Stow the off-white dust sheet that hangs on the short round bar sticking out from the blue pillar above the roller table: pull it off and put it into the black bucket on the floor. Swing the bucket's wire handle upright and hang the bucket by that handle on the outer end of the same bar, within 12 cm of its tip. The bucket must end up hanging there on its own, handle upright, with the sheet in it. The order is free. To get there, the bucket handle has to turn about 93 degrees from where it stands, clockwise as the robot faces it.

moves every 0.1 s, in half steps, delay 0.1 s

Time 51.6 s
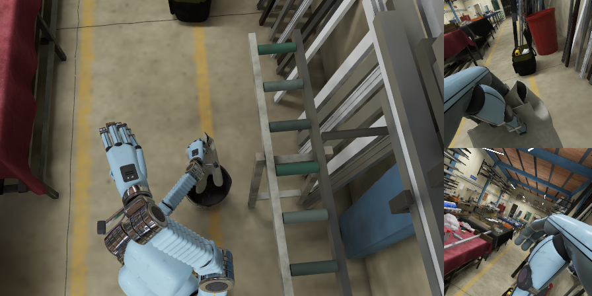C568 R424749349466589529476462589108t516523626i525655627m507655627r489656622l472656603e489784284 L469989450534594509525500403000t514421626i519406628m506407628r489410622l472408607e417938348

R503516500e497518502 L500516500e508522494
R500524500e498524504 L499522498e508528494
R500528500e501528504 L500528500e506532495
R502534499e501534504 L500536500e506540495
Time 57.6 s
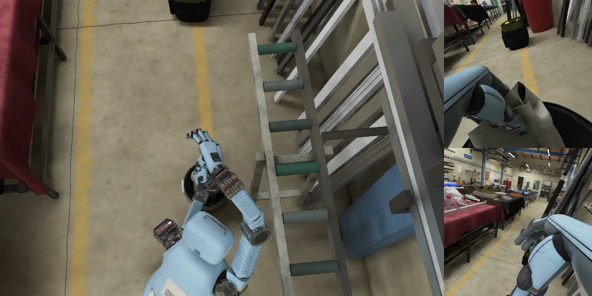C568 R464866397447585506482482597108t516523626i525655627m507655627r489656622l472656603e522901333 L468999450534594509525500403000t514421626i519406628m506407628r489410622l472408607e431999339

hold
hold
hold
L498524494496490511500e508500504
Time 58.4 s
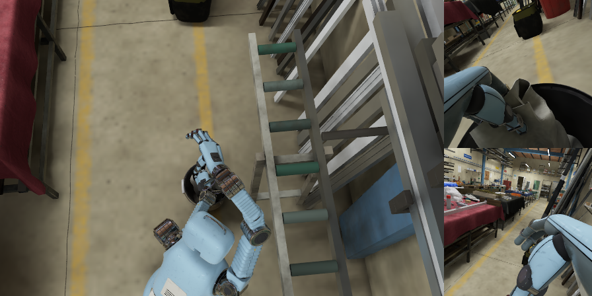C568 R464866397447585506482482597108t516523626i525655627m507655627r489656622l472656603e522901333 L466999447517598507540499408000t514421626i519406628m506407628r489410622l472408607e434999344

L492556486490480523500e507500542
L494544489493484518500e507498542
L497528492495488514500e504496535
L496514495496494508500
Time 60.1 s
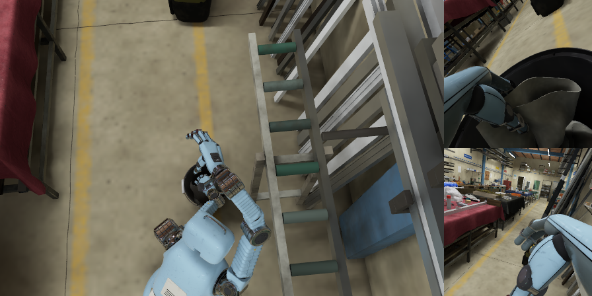C568 R464866397447584506482482597108t516523626i525655627m507655627r489656622l472656603e522901333 L464999444502600502551501414024t516432629i525394630m507390630r488385626l470384611e436999353

Lt500519498i500478497m499481497r500485498l503487496
Li500493498r500493498l501492497
Lr500496499
hold
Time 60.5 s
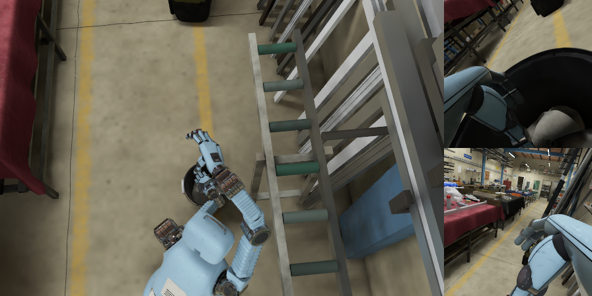C568 R464866397447585506482482597108t516523626i525655627m507655627r489656622l472656603e522901333 L464999444501600502551501414079t516459627i525363627m506363627r489363623l473361606e436999353

hold
hold
hold
hold
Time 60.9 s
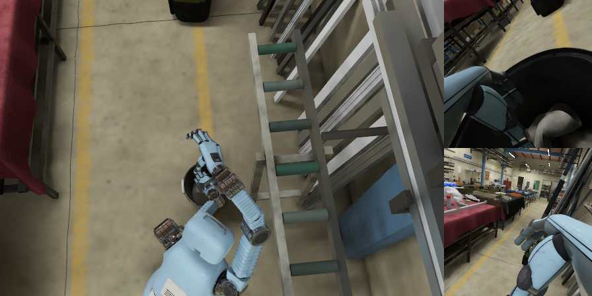C568 R464866397447584506482482597108t516523626i525655627m507655627r489656622l472656603e522901333 L464999444501600502551501414079t516459627i525363627m506363627r489362622l472359606e436999353

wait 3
L493480500498486494500e498500507
L486460498493472488500e497498515
L484454499492470486500e496498521
L484454499492470486500e498496524
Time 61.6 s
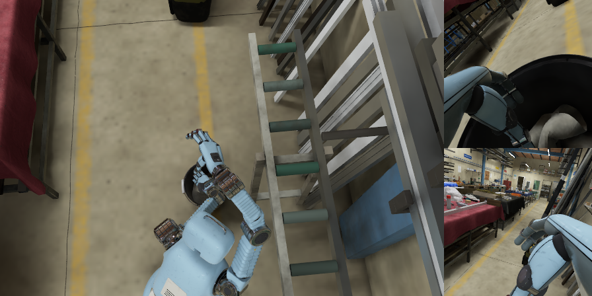C568 R464866397447584506482482597108t516523626i525655627m507655627r489656622l472656603e522901333 L462999444509600499564494424079t516459627i525363627m506363627r489362622l472359606e435999355

L484454499492468486500e498496527
L483454498492468486500e498496530
L482458496492470486500e495494529
L479462499492470486500e495494529
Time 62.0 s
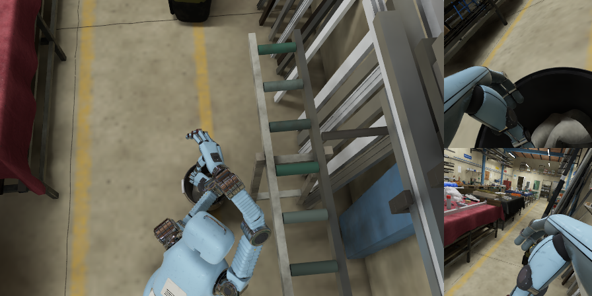C568 R464866397447584506482482597108t516523626i525655627m507655627r489656622l472656603e522901333 L459999443520598497579482442079t516459627i525363627m506363627r489362622l472359606e434999361

L470474498490470487500e497496522
L462486496490470487500
L458492497492468486500
L453496498492468486500
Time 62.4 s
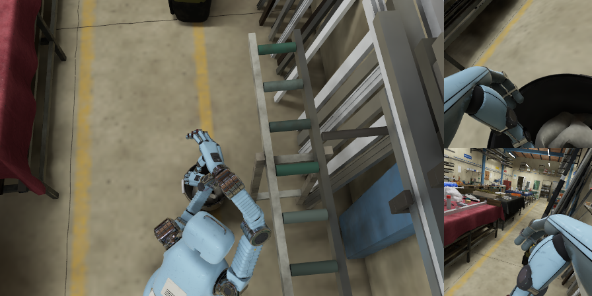C568 R464866397447584506482482597108t516523626i525655627m507655627r489656622l472656603e522901333 L451999443532595497588469464079t516459627i525363627m506363627r489362622l472359606e434999364

L452500497492470486500
L451500495492470486500
L451498495492470486500
L452498497493470488500
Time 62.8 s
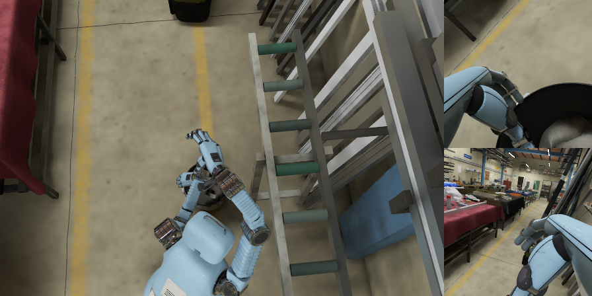C568 R464866397447584506482482597108t516523626i525655627m507655627r489656622l472656603e522901333 L441999442543590500589457487079t516459627i525363627m506363627r489362622l472359606e433999366

L452500497493470488500
L455506497491472489500
L468530497495482494500
L482556499
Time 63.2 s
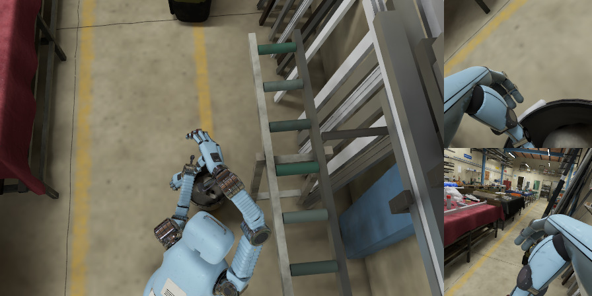C568 R464866397447585506482482597108t516523626i525655627m507655627r489656622l472656603e522901333 L432999442550586505586450507079t516459627i525363627m506363627r489362622l472359606e431999368

L493566498
L502562499
L513550500
L521536501
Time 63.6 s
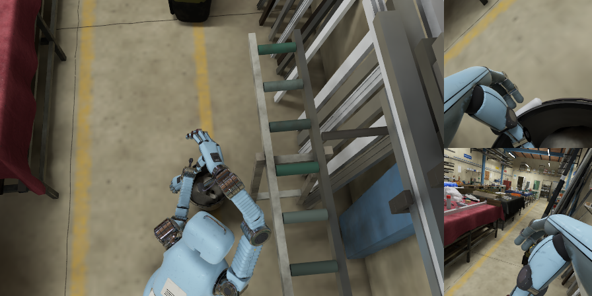C568 R464866397447585506482482597108t516523626i525655627m507655627r489656622l472656603e522901333 L432999442550586504586450507079t516459627i525363627m506363627r489362622l472359606e432999367

L524530502
L524530502
L518520501
L516504501
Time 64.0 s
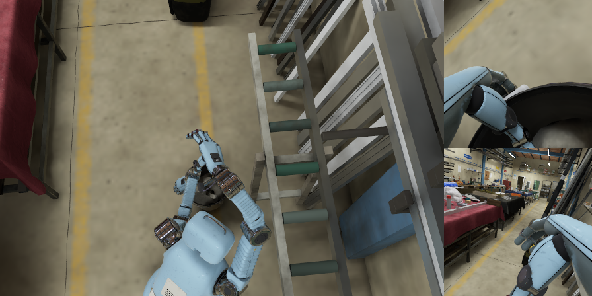C568 R464866397447585506482482597108t516523626i525655627m507655627r489656622l472656603e522901333 L437999442550587504586450507079t516459627i525363627m506363627r489362622l472359606e435999368

L511482501
L507466500
L504462499
L500462500l500501501e491500502
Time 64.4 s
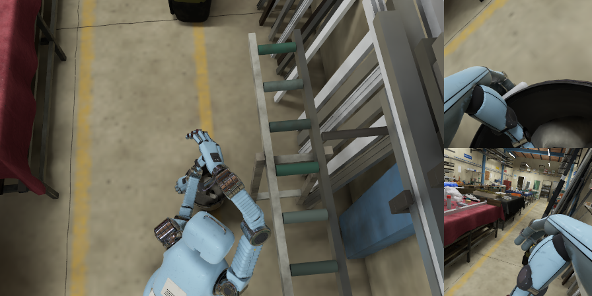C568 R464866397447585506482482597108t516523626i525655627m507655627r489656622l472656603e522901333 L439999442550587505586450507080t516459627i525363627m506362627r489362622l472358605e436999368

L501446502
L505430504l501502501
L512428503500500503500
L522430503498500504500
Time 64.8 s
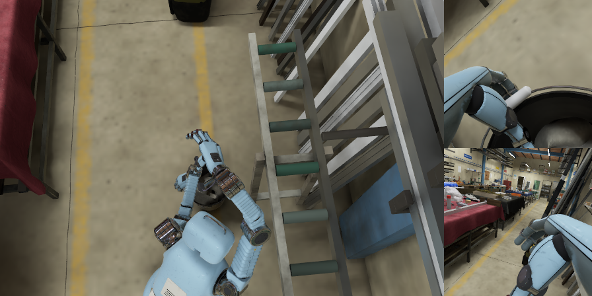C568 R464866397447584506482482597108t516523626i525655627m507655627r489656622l472656603e522901333 L440999443549587505587451507080t516459627i525362627m506362627r489362622l473360606e436999369

L532434503496500505500
L541438504499500506500e562484515
L546444505499500506500l499500500e595478505
L555450503499500506500e596472504
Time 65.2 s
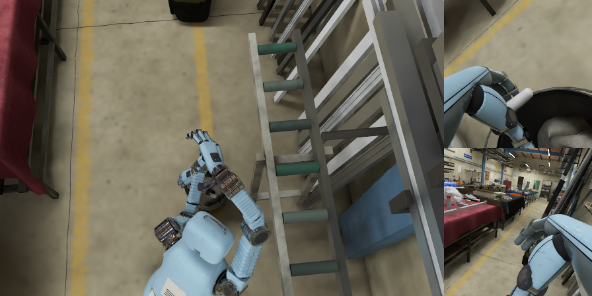C568 R464866397447585506482482597108t516523626i525655627m507655627r489656622l472656603e522901333 L448999443546589504589454507080t516459627i525363627m506362627r489362622l473360606e449999372

L562458505499500506500e583468507
L562468505499500506500e570468506
L541482504e542478503
hold
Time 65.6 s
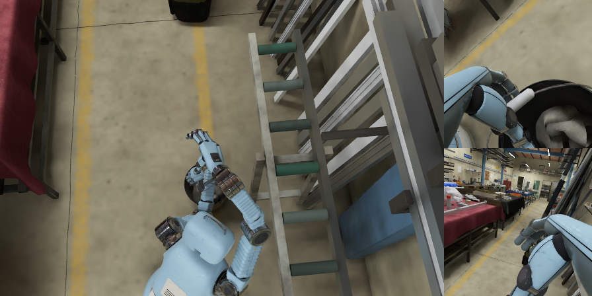C568 R464866397447584506482482597108t516523626i525655627m507655627r489656622l472656603e522901333 L460999444542591504590458507080t516459627i525363627m506362627r489362622l472360606e463999373

L502498499
hold
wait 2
L503500500498502501500t500495500i500506500m500505500r500505500l500505500
L506500501
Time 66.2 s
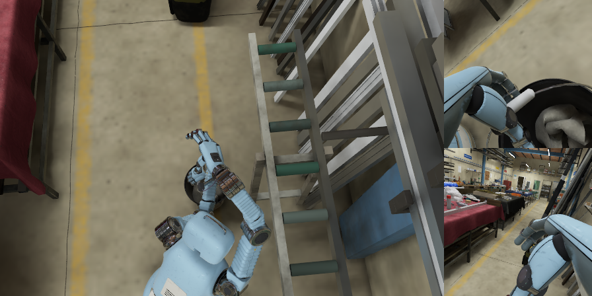C568 R464866397447584506482482597108t516523626i525655627m507655627r489656622l472656603e522901333 L460999444542591504590458507079t516458627i525363627m506362627r489362622l472360606e464999373

L507500502500500503500t500495500i500506500m500505500r500505500l500504500
L506500501t500495500i500506500m500505500r500505500l500504500
L504500499500500503500t500495500i500506500m500505500r500505500l500504500
L504500499t500495500i500506500m500505500r500505500l500504500
